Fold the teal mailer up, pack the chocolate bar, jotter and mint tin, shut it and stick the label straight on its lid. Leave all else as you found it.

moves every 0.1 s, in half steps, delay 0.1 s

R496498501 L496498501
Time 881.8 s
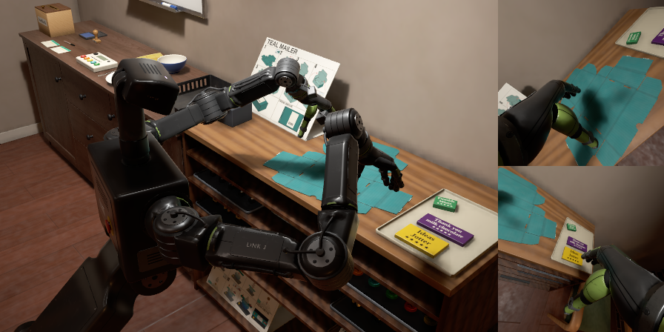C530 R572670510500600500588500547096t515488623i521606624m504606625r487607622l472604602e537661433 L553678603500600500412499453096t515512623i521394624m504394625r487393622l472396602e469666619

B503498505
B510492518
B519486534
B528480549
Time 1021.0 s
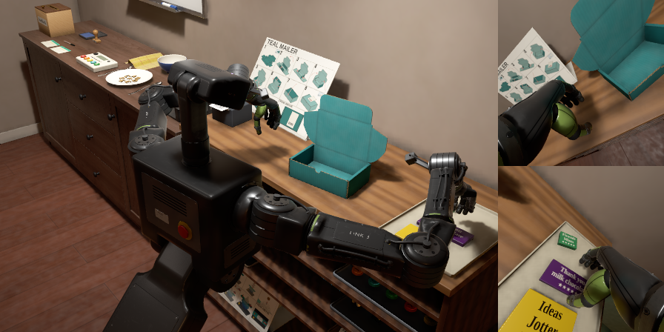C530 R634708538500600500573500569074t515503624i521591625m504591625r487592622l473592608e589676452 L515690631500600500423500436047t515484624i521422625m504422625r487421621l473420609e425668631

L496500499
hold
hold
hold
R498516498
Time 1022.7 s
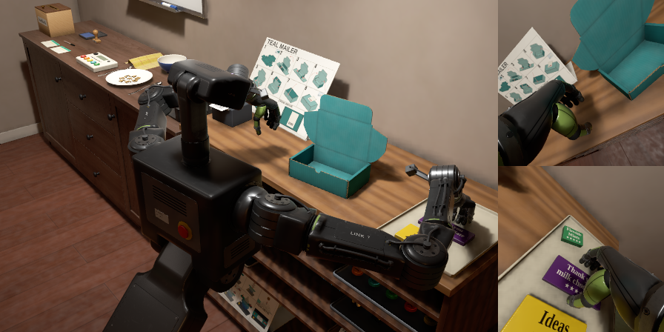C530 R636718541499600500573500569068t515507625i521589626m504590625r487586622l473586610e589679453 L515690631500600500423500436047t515484624i521422625m504422625r487421621l473420609e425668631

Rt501511500i500495500m500497500l499502499
Rt501508500i500496500
Rt500510498i500493499m500494499r500496500l499500499
Rt500510498i500491499m500493499r500493500l499497499
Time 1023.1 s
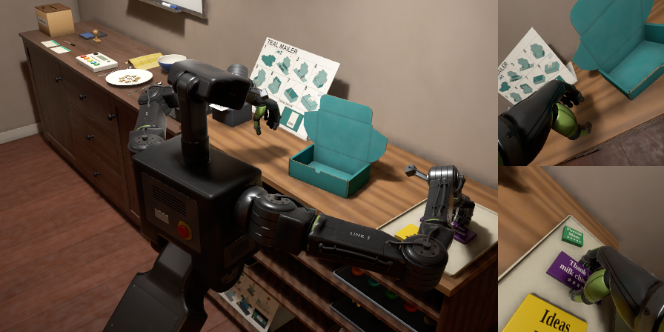C530 R636718541500600500573500569057t516515625i521585626m504587625r487586622l473584611e589679453 L515690631500600500423500436047t515484624i521422625m504422625r487421621l473420609e425668631

Rt500511498i500490499m500493500r500493500l499497498
R498496498t500512498i500490499r501499500l499497498
Rt500514498r501499500
Rl500499500
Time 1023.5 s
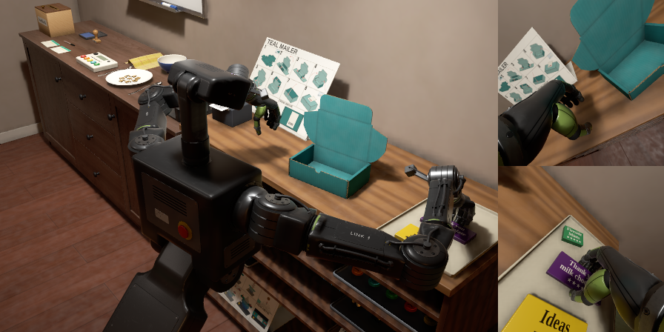C530 R636718540500600500573500569054t515515624i521583625m504583625r488583622l472579609e589679453 L515690631500600500423500436047t515484624i521422625m504422625r487421621l473420609e425668631

R498494498
R498476498
R494452501
R479430506
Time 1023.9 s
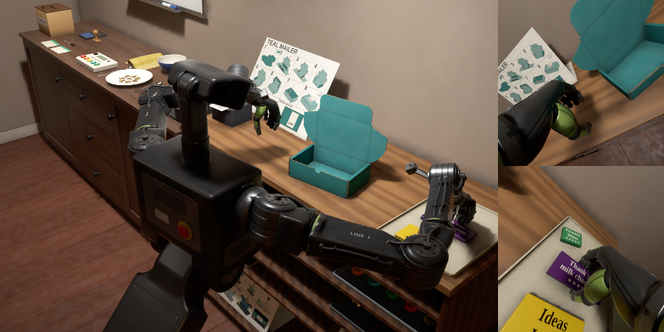C530 R635712540500600500573500568054t515515624i521583625m504583625r488583622l473579609e589678453 L515690631500600500423500436047t515484624i521422625m504422625r487421621l473420609e425668631

R460418514
R441428531500498500500
R430448545500494500500
R424464555500492500500e512486538
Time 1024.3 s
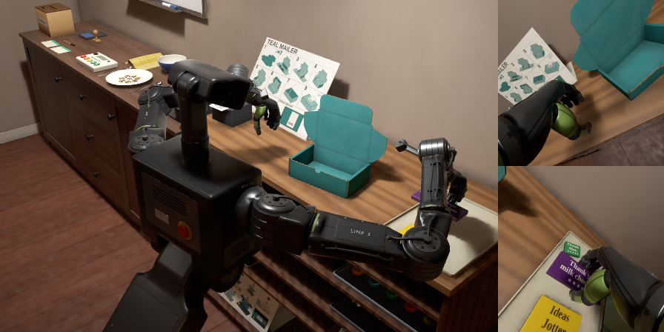C530 R624699546500600500571500570054t515515624i521583625m504583625r488583622l473579609e591675458 L515690631500600500423500436047t515484624i521422625m504422625r487421621l473420609e425668631

R420474558500492500500
R420478558500492500500
R420480558500492500500
R420482560500494500500t502514498r499499499
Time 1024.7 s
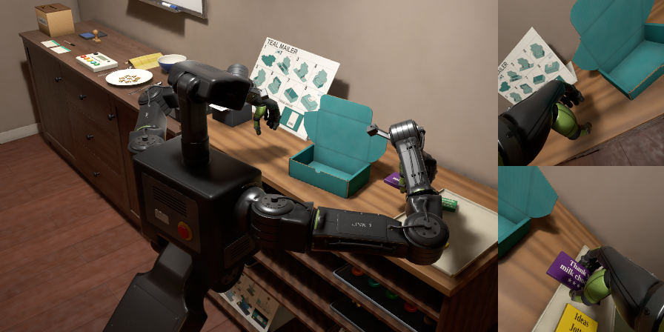C530 R607695559500600500567500574054t515515624i521583625m504583625r488583622l473579609e593673468 L515690631500600500423500436047t515484624i521422625m504422625r487421621l473420609e425668631

R423484561500494500500
R423488563500494500500
R423492563500496502500e498488578
R424496565e494490579
